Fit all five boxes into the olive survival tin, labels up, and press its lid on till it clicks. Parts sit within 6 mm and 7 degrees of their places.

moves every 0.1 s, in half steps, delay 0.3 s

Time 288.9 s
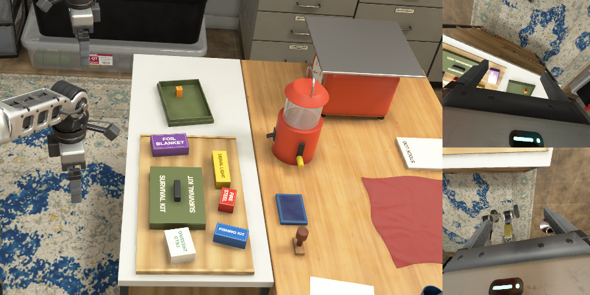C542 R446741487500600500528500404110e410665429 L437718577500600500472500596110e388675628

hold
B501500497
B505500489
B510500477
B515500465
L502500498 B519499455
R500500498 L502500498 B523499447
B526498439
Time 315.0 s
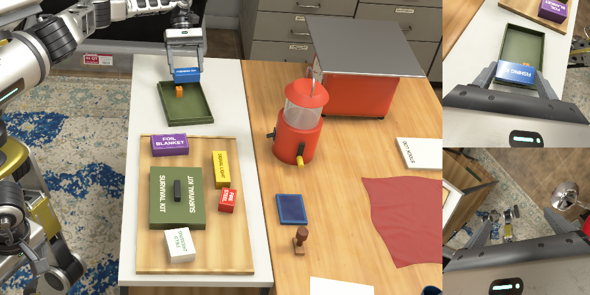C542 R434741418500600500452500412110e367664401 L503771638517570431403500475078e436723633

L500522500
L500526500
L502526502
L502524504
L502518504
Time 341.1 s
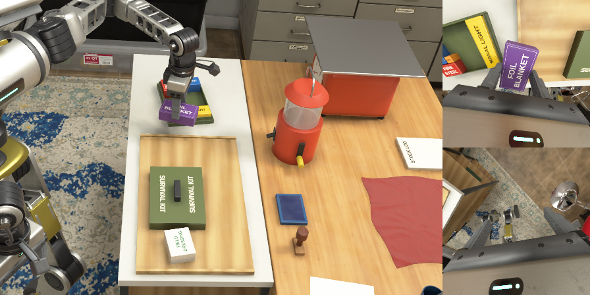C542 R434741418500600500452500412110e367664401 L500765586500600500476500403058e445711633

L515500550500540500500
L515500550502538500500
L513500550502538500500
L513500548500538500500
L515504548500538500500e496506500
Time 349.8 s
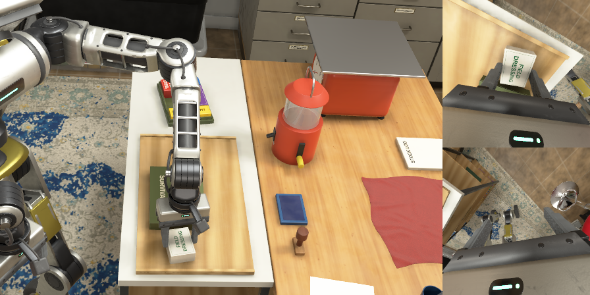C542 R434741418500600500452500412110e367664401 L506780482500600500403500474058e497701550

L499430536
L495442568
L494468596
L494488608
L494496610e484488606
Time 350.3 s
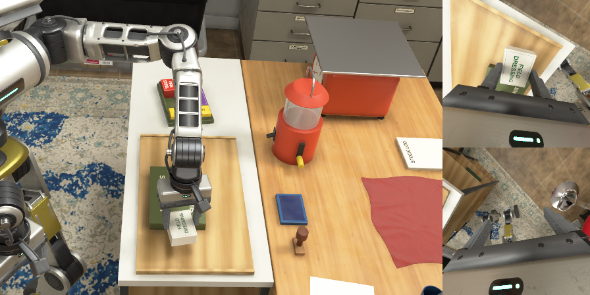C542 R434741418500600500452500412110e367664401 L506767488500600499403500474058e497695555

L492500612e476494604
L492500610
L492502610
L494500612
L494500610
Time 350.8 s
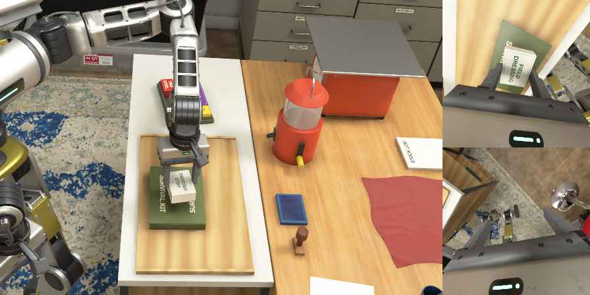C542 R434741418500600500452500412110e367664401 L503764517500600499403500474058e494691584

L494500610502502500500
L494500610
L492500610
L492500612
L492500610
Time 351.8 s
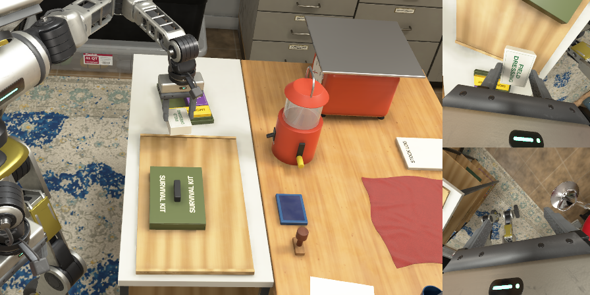C542 R434741418500600500452500412110e367665401 L499764578500600499403500475058e453708631

L494510608e438522507
L494520596
L495528580
L497530548502502500500
L498524520
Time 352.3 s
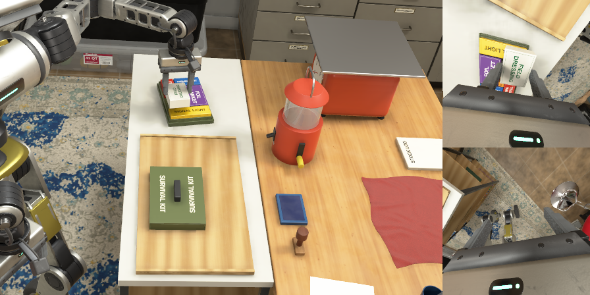C542 R434741418500600500452500412110e367665401 L497766608500600499403499475058e432716635

L500514504
L500504500
hold
hold
L502502498
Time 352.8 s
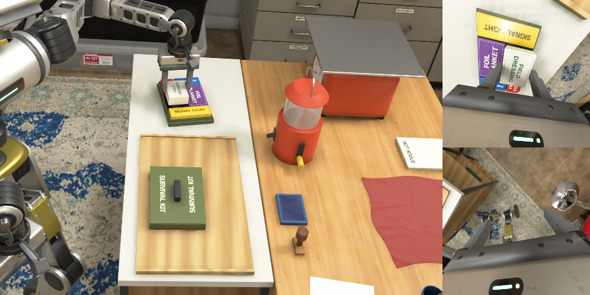C542 R434741418500600500452500412110e367664401 L496772617500600500403500476058e427716636

L502506498
L500510500
L500512500
L500518500e500510498
L500522500e500510498
L500520502
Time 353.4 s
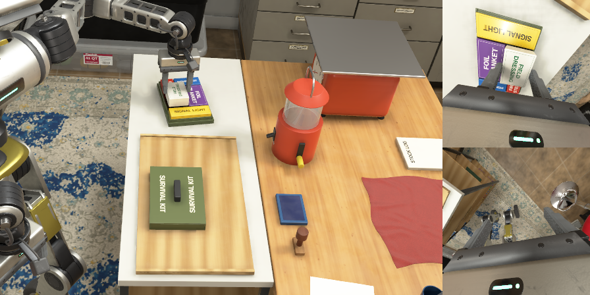C542 R434741418500600500452500412110e367664401 L496773617500600500403500476058e427716636

L500518500
L500514500
L500510500
hold
hold
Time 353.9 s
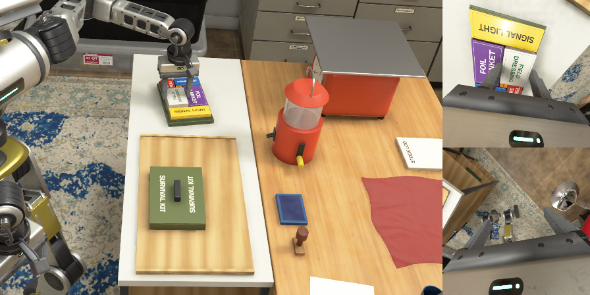C542 R434741418500600500452500412110e367664401 L496779617500600500403500476058e427717635

L500500500
hold
L500500500500500500510
L500500500500500500506
hold
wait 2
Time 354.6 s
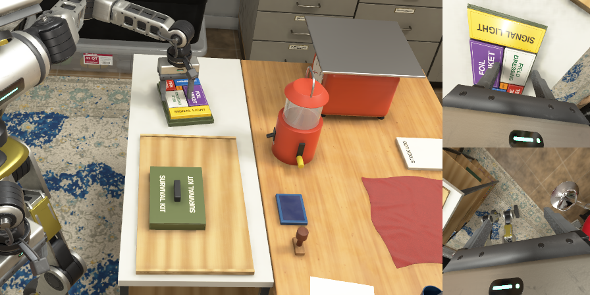C542 R434741418500600500452500412110e367664401 L496780617500600500403500476065e427717635

hold
L500484498
L500468492500500500476
L501452468
L503444440500502500500e522496500
L504456414500506500500e538496497
L506476398500506500500e554486495
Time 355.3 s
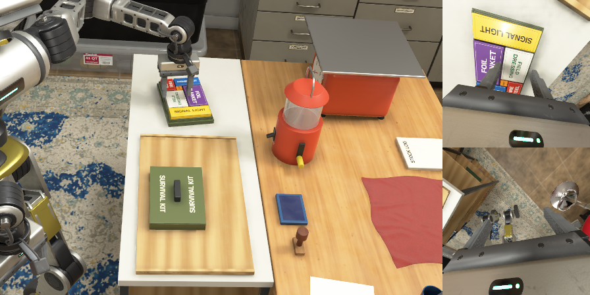C542 R434741418500600500452500412110e367664401 L496775615500600500403500476046e427717636

L508490392500506500500e570480489
L506498390498506500500e574478485
L506500388498506500500e582472479
L506500388
L506500390500504500500
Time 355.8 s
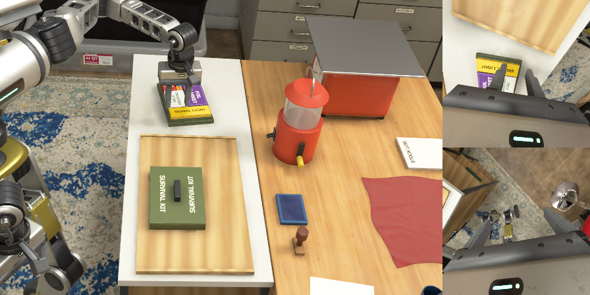C542 R434741418500600500452500412110e367664401 L498767590500600500402500480040e439714634

L506500390500506500500
L506500390498506500500
L506500390498506500500
L506500388498506500500
L506500390498506500500e574462405
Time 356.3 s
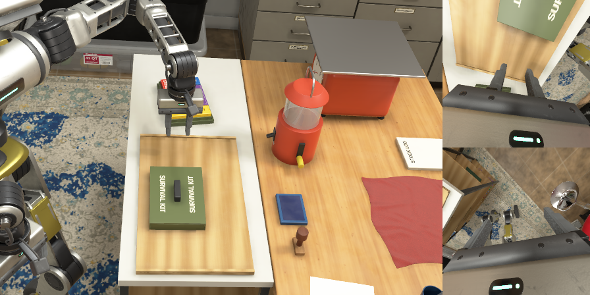C542 R434741418500600500452500412110e367664401 L500767559500600501401500485040e465703624

L506500394498506500500e562470405
L506498402
L503498426498504500500
L501500454
L502500478
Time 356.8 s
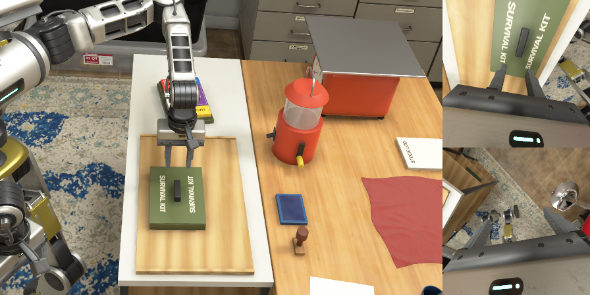C542 R434741418500600500452500412110e367665401 L502767530500600500400500491040e487693600

hold
hold
hold
L500508502
L500520502
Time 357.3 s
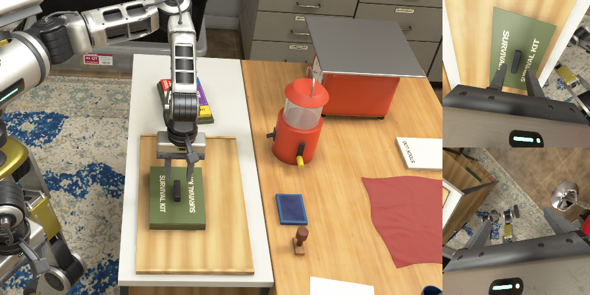C542 R434741418500600500452500412110e367665401 L502767521500600500400500492040e492692589

L500536502
L500546500
L500544500
L500534500
L500522500
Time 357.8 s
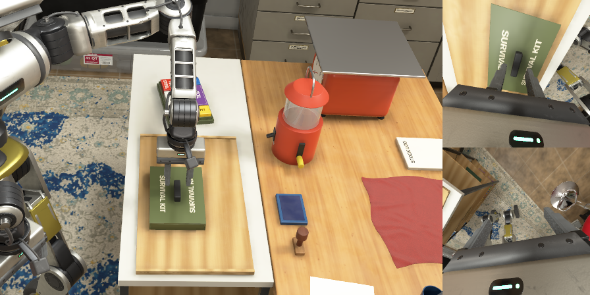C542 R434741418500600500452500412110e367665401 L502772521500600500400500492040e492694589

L500514500
L500508500
hold
hold
L500500500500500500460
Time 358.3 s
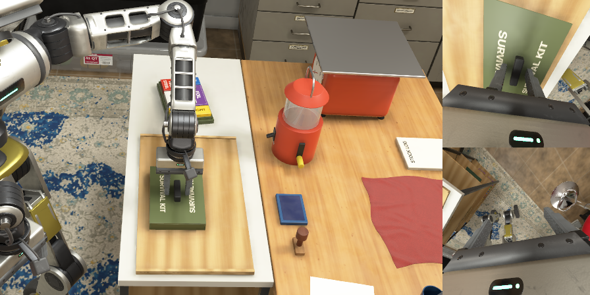C542 R434741418500600500452500412110e367665401 L502779521500600500400500492040e493697587

hold
hold
hold
hold
hold
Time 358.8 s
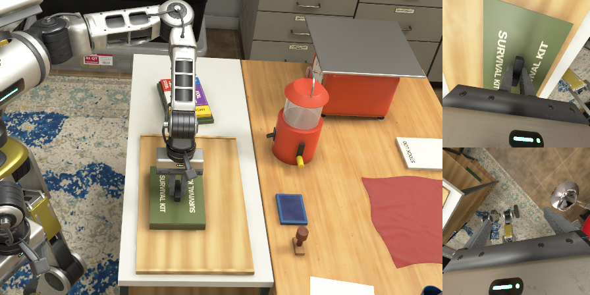C542 R434741418500600500452500412110e367665401 L502780521500600500400500492015e493697587

L500486500
L500468502e496482506
L500444510e490472518
L500430524
L501442556500498500500
L502464586502496500500
L500484602502494500500
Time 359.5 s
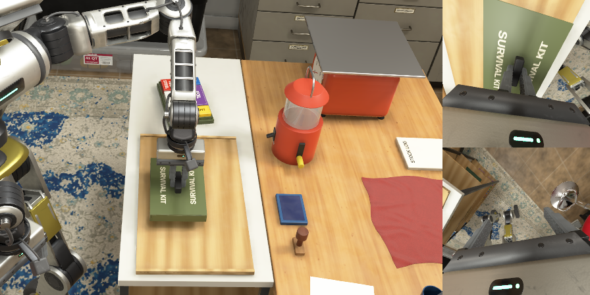C542 R434741418500600500452500412110e367664401 L502771523500600499400500492015e492694589

L502492602500494500500
L502498602500496500500
L502500604502496500500
L502500604502494500500
L502498602500494500500
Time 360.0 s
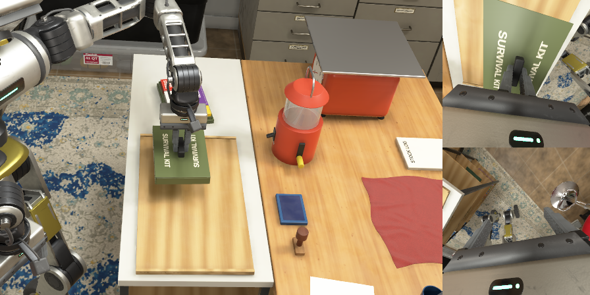C542 R434741418500600500452500412110e367664401 L502764547500600499401500488015e479696611

L502498602500494500500
L502500602502494500500e423542537
L500500602
L502500602502496500500
L502500604502494502500
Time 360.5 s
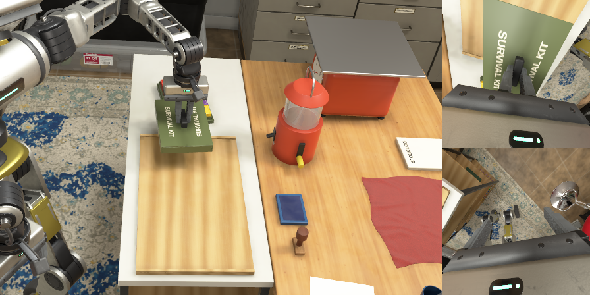C542 R434741418500600500452500412110e367664401 L502764575500600499401500483015e457706629

L502500604500494500500e446522511
L502504602500494500500e454524507
L502510598e462518505
L501520584502496500500e474510502
L501528566502496500500
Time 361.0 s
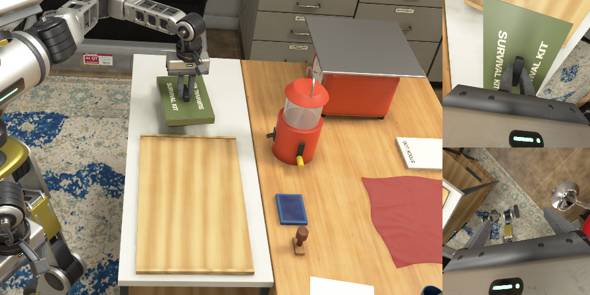C542 R434741418500600500452500412110e367664401 L503764604500600499402500478015e439714634

L501528540
L500522516500498500500
L500512504
hold
hold
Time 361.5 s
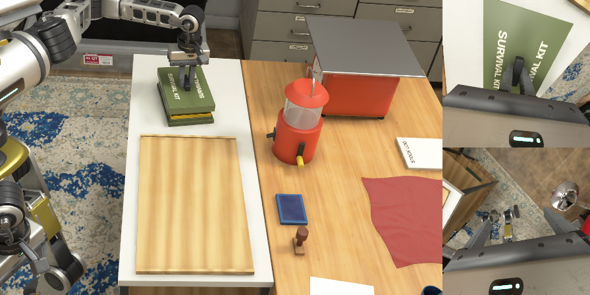C542 R434741418500600500452500412110e367665401 L503771621499600500403499476015e432717635

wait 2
L500502498
L500506498
L500512498
L502516500
L500520500
L500524500
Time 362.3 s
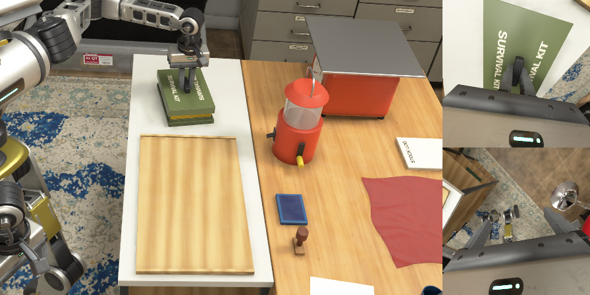C542 R434741418500600500452500412110e367665401 L503772621499600500403499475015e432717635

L500522500500500498500e498510498
L500520500
L498520500
L498528500
L498532500
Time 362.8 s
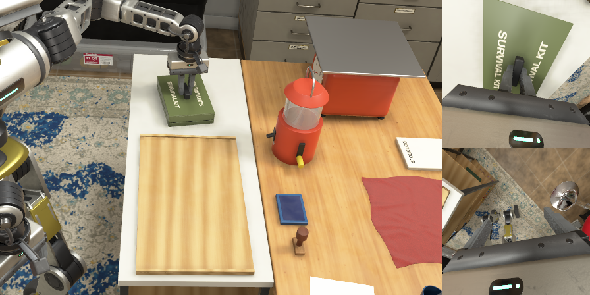C542 R434741418500600500452500412110e367664401 L503778621500600500403500475015e432718635

L498534500
L498534500
hold
hold
L500520500
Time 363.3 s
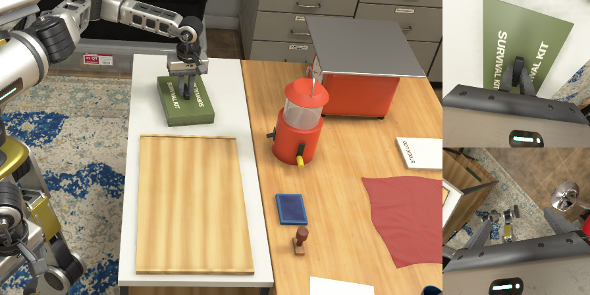C542 R433741417500600500452500412110e367664401 L503778621500600500403500475016e433717635

L500508500
L500502500
L500498500500500500530
hold
L500496500
hold
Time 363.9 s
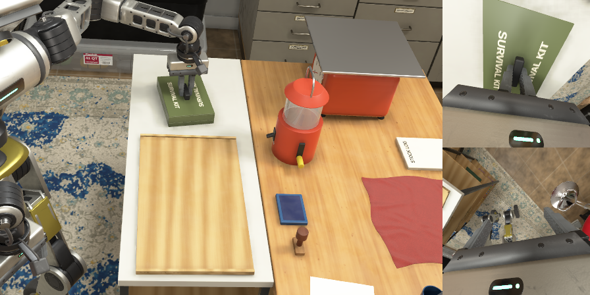C542 R434741418500600500452500412110e367665401 L503778621500600500403500475016e432717635

L500498500
L500488500
L500470500e498502500
L500442500e500502500
L500420500500500502540e504498500
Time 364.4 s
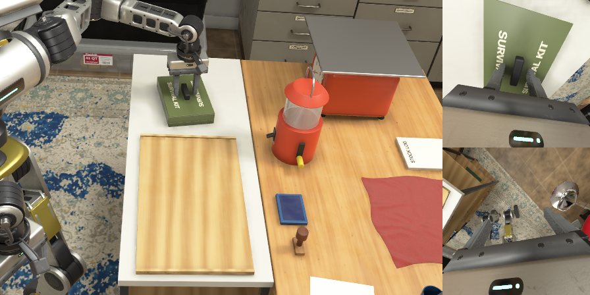C542 R434741418500600500452500412110e367664401 L503778621500600500403500475046e432717635

L498410500500500502540e508484502
L500414498500500500540e510468504
L500434498500500500532e508464504
L500458498e502468504
L500482500
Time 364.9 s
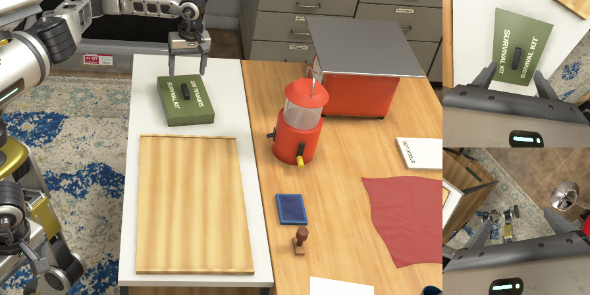C542 R434741418500600500452500412110e367664401 L503758621500600500403500475087e433716635

hold
hold
hold
hold
hold
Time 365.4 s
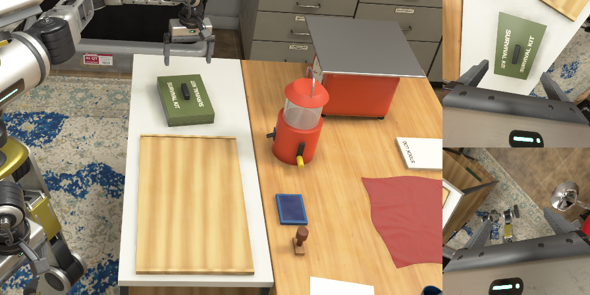C542 R434741418500600500452500412110e367665401 L503751621500600500403500475110e434710636

hold
hold
hold
hold
hold
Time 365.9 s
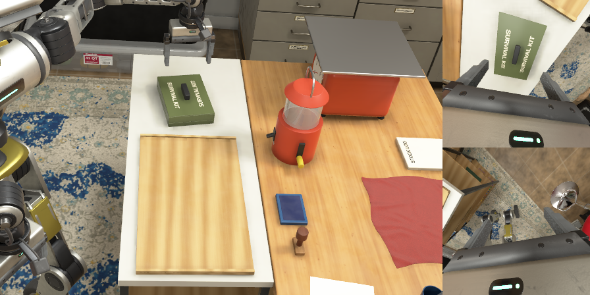C542 R434741418500600500452500412110e367665401 L503751621500600500403500475110e434710636

hold
hold
hold
hold
hold
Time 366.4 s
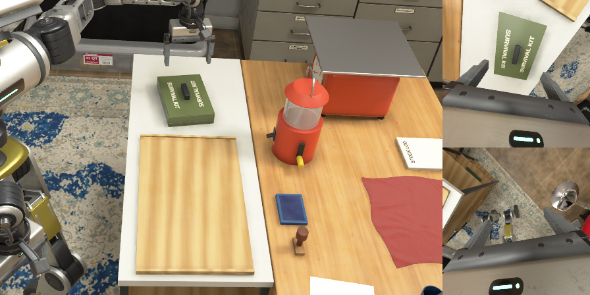C542 R434741418500600500452500412110e367665401 L503751621500600500403500475110e434710636

done
